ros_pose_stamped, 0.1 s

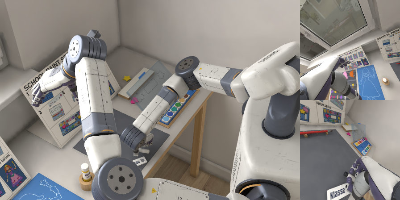R 483 -267 31, 0 0 -100, -4 -100 -1, 3, tips 17 33 107, 18 58 109, 6 45 63, -10 43 56, -22 42 51. L 625 -10 518, 0 0 -100, -100 0 0, 96, tips 15 12 123, 21 -106 124, 4 -106 125, -13 -107 122, -28 -104 102. Base. Camera 204 746 1310, 16 -70 -69, -98 -21 -1
right_pose: {position: {x: 0.4828, y: -0.2675, z: 0.0313}, orientation: {x: -1.000, y: 0.018, z: -0.001, w: 0.003}}
right_gripper: {position: 0.0032}
right_thumb: {thumb_x: 0.0172, thumb_y: 0.0330, thumb_z: 0.1068}
right_index: {index_x: 0.0182, index_y: 0.0577, index_z: 0.1087}
right_middle: {middle_x: 0.0062, middle_y: 0.0448, middle_z: 0.0628}
right_ring: {ring_x: -0.0100, ring_y: 0.0432, ring_z: 0.0557}
right_little: {little_x: -0.0219, little_y: 0.0416, little_z: 0.0514}
left_pose: {position: {x: 0.6253, y: -0.0098, z: 0.5179}, orientation: {x: 0.708, y: -0.707, z: 0.000, w: 0.000}}
left_gripper: {position: 0.0960}
left_thumb: {thumb_x: 0.0151, thumb_y: 0.0120, thumb_z: 0.1231}
left_index: {index_x: 0.0211, index_y: -0.1057, index_z: 0.1242}
left_middle: {middle_x: 0.0040, middle_y: -0.1062, middle_z: 0.1253}
left_ring: {ring_x: -0.0125, ring_y: -0.1069, ring_z: 0.1215}
left_little: {little_x: -0.0281, little_y: -0.1044, little_z: 0.1022}
base: {forward: 0.0000, left: 0.0000, turn_left: 0.000}

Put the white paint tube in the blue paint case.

right_pose: {position: {x: 0.4680, y: -0.3194, z: 0.0313}, orientation: {x: -0.999, y: 0.035, z: 0.003, w: -0.002}}
right_gripper: {position: 0.0000}
right_thumb: {thumb_x: 0.0175, thumb_y: 0.0386, thumb_z: 0.1038}
right_index: {index_x: 0.0193, index_y: 0.0514, index_z: 0.1055}
right_middle: {middle_x: 0.0062, middle_y: 0.0448, middle_z: 0.0627}
right_ring: {ring_x: -0.0102, ring_y: 0.0436, ring_z: 0.0555}
right_little: {little_x: -0.0212, little_y: 0.0407, little_z: 0.0523}
left_pose: {position: {x: 0.6250, y: -0.0100, z: 0.5183}, orientation: {x: 0.708, y: -0.707, z: 0.000, w: 0.000}}
base: {forward: 0.0000, left: 0.0001, turn_left: 0.000}
